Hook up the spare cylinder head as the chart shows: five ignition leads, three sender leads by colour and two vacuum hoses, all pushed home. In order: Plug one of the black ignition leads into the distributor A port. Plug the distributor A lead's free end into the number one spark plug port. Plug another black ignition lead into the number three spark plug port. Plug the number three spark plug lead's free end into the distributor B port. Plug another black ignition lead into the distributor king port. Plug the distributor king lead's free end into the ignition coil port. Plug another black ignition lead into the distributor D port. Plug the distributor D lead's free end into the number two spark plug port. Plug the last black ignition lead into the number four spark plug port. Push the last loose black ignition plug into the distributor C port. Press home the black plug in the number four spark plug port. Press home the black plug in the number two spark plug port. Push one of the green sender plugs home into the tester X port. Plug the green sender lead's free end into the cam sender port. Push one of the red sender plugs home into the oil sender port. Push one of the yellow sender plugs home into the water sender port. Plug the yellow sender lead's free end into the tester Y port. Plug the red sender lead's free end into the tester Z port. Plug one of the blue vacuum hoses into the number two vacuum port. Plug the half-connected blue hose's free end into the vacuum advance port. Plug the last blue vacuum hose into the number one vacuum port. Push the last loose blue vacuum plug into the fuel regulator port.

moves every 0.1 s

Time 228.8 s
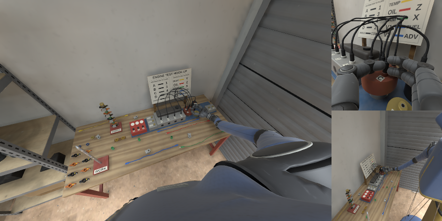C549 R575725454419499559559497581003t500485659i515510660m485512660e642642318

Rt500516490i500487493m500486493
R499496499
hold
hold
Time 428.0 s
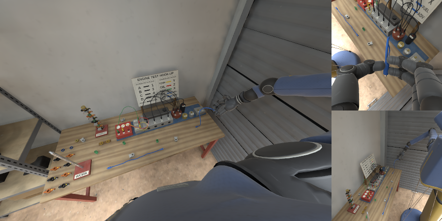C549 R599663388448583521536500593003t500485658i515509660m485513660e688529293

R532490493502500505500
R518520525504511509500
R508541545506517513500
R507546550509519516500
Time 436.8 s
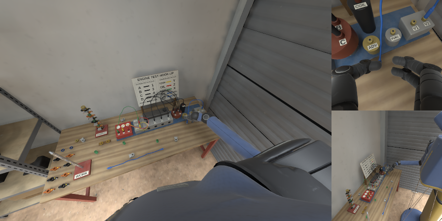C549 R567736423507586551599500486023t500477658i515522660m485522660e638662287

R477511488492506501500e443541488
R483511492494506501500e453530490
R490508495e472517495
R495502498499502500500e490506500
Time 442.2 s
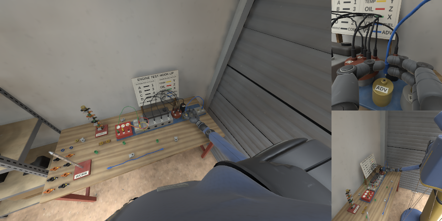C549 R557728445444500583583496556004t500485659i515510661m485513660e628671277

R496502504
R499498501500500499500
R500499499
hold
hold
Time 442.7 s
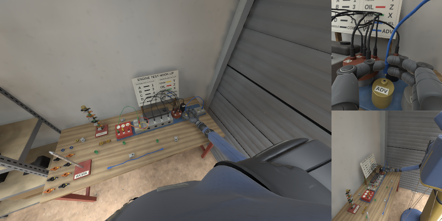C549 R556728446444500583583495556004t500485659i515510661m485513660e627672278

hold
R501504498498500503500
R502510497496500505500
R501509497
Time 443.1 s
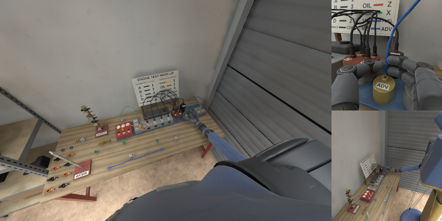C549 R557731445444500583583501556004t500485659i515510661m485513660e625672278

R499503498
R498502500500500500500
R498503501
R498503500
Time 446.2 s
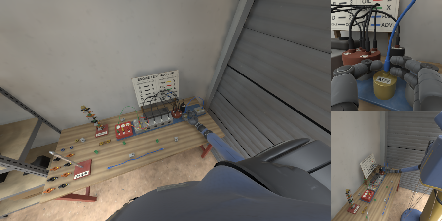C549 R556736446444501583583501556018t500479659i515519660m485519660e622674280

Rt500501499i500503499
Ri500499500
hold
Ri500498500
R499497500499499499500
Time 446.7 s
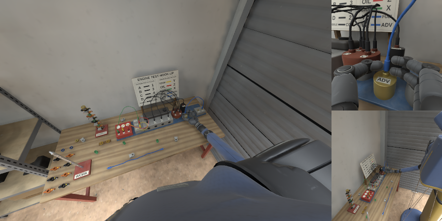C549 R556736446444500583583501556016t500480659i515520660m485518660e622674280

R499495500498498496500
R499493500497496493500
R498493500495495491500
R498492500494494490500
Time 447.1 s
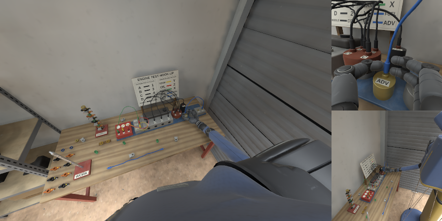C549 R556734446441509580580497560016t500480659i515519660m485518660e629669282

R498493500495494490500e525478517
R498495500496495492500
hold
R499498498
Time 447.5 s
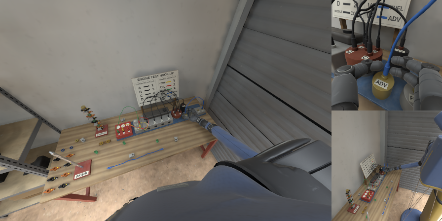C549 R555733446437520575576492565016t500480659i515519660m485518660e636663286

hold
hold
hold
Rt500504500i500496500m500496500
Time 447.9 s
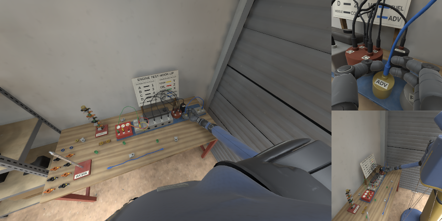C549 R555733446437520575575492565016t500480659i515519660m485518660e637663286

Rt500505500i500495500
Ri500495500m500495500
Rt500504500i500495500m500495500
Rt500498500i500495500m500501500
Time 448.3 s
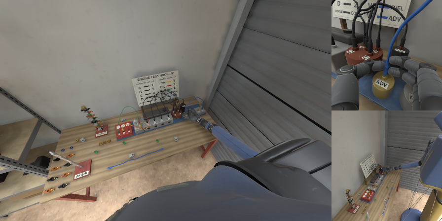C549 R555733446437520575575492565007t500484659i515514661m485514660e637663286

Ri500495500m500501500
Ri500494499
Ri500494499
Ri500494499
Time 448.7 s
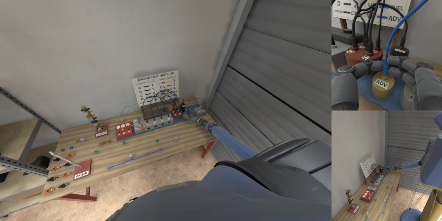C549 R555733446437520575575492565008t500481659i515510661m485515660e637663286

Rt500501500i500494499
Ri500494499
Rt500505498i500497498m500497499
Rt500511495i500492495m500492497
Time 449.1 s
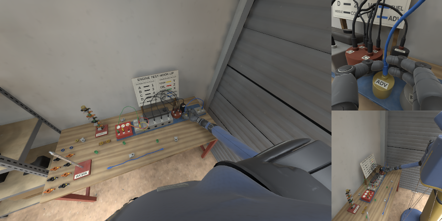C549 R555733446437520575575492565007t500482659i515507661m485514660e637663286

Rt500517491i500488492m500488494
Rt500517490i500486491m500488494
hold
R500499500t500516491
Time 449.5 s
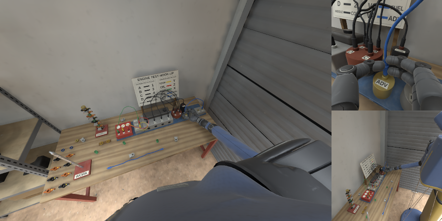C549 R555733446437520575575492565002t500485658i515507660m485513660e637663286

Ri500486492
Rm500488494
hold
R500500500
hold
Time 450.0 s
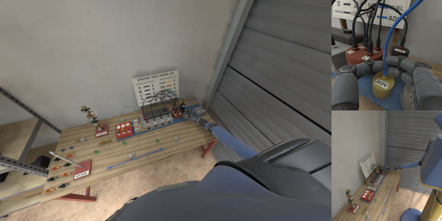C549 R555733446437520575576493565002t500485658i515507661m485512660e637663287

R499501499
R500502499
R500504499
R500507499
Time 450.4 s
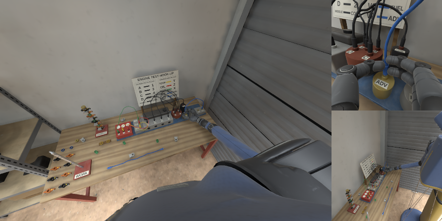C549 R555733446437520575575492565002t500485658i515507661m485512660e636663287

R500510499
R500512499
R499512499
R499511499
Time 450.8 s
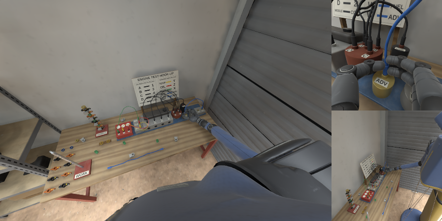C549 R555735447437519575576492565002t500485658i515507661m485512660e635664288

hold
R499509499
R499508499
R499507499
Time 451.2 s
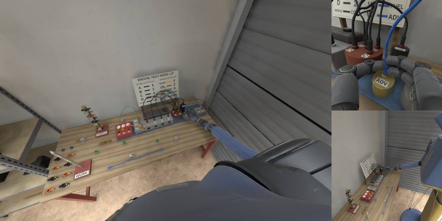C549 R555735447437520575576493565002t500485658i515507661m485512660e636664288

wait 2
Rt500514492i500488492m500489494
R499506499t500506496i500498496m500497497
R499505499t500496500i500510499m500506500
R499504499t500492501i500511499m500509501
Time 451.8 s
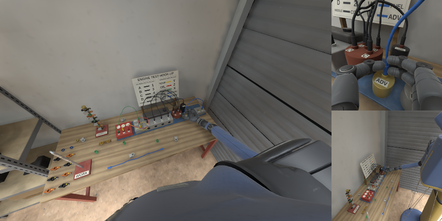C549 R555735447437520575576493565005t500484657i515511660m485513659e636664288

R499502499t500491501i500513499m500510501
R499496499t500493501m500506501
R500494498t500498500i500505500m500502500
R500494497i500501501
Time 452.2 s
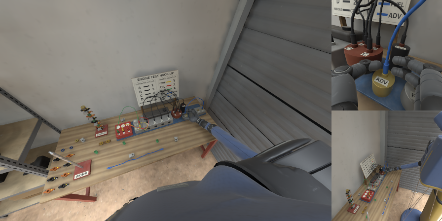C549 R555735446437520575575492565024t500476658i515523659m485522660e636664286

R502495495i500499501
R506494491
R513489482i500499500
R518484475499500500500
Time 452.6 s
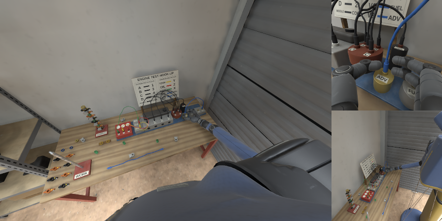C549 R558733442437520575576492565023t500476658i515522660m485522660e639662282

R515481469493498499500e534477483
R504482466487494498500e540467495
R484490462483488492500
R467500457483482485500
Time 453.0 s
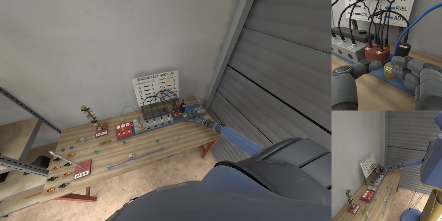C549 R559727428433535566570500571023t500476658i515522660m485522660e654650279

R457503453484479481500
R455505450485477479500
R455505449487477478500
R456504449489477478500
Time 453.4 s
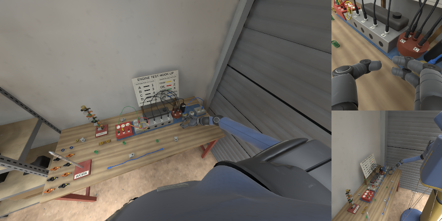C549 R541730407433565536546499589023t500476658i515522660m485522660e660638293

R456504450490478478500e482494548
R456504451492478477500
R454505450493477476500
R453506449495477476500
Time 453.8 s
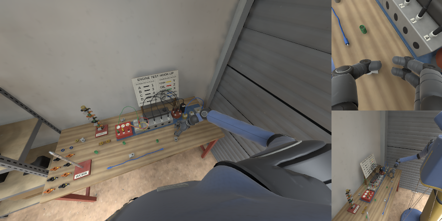C549 R524734386450586510517499599023t500476658i515522660m485522660e650639311

R453505449497478476500
R453505449499478476500
R462504460500482480500
R474503473501488486500
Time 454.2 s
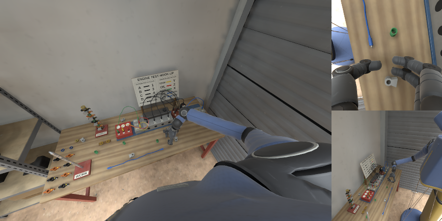C549 R508737366477597499488499599023t500476658i515522660m485522660e628649326

R481502479501491489500
R482502480501491490500e464499529
R480502481501491490500e465486542
R481503482501492491500e466477547
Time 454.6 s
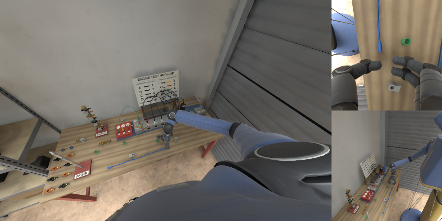C549 R500738357490600499475499597023t500476658i515522660m485522660e613649338

R481503481501493491500e464475546
R487502485501494493500e470479535
Re484489518
hold
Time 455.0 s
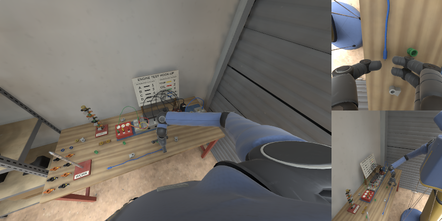C549 R496740351500600501467499595023t500476658i515522660m485522660e603641351

hold
hold
R496509496500499500500e497497504
R494519493500498500500e494493508
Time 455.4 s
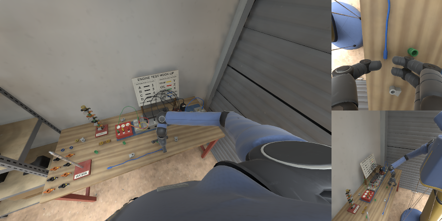C549 R495741351500600500467500594023t500476658i515522660m485522660e602640353

R493526491500498500500e492491510
R493527491500498500500e493496506
R496524493e496503499
R499518496
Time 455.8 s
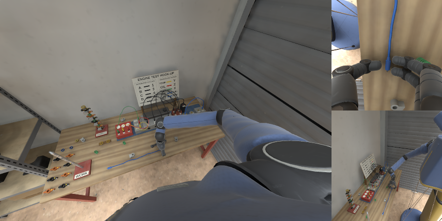C549 R493753348501600500464500593023t500476658i515522660m485522660e598639355

R500511498
R500506499
R500502499
hold
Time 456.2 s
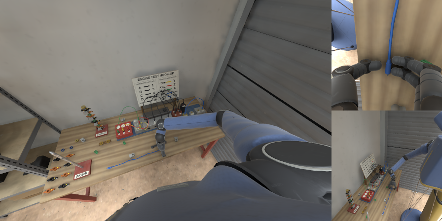C549 R493756348500600500465500593022t500477658i515521660m485521660e598641354

hold
R499500501t500501501
R498500502m500500501
R498500502i500501501
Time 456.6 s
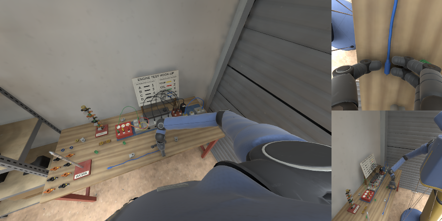C549 R493756349500600500464500593021t500477658i515521660m485521660e598641354

hold
Rt500500501m500501501
hold
Rt500504501i500497501m500497501
Rt500505500i500495500m500495500
hold
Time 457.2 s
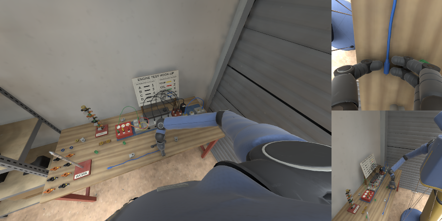C549 R493756349500600500464500593018t500479659i515520660m485520660e597641354

Rt500504500i500495500m500495500
R500500499500499500500i500495500m500495500
R500500499500500500500t500503500
Rt500498500i500495500m500501500
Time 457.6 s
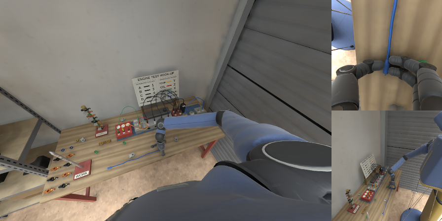C549 R493756349500600500464500593008t500483659i515514660m485514660e598640354

Rt500499500i500500501m500499500
R500500498500499500500t500505497i500496498m500495498
R500500498t500512494i500492495m500490495
R500499498500500500500t500516491i500488493m500487493
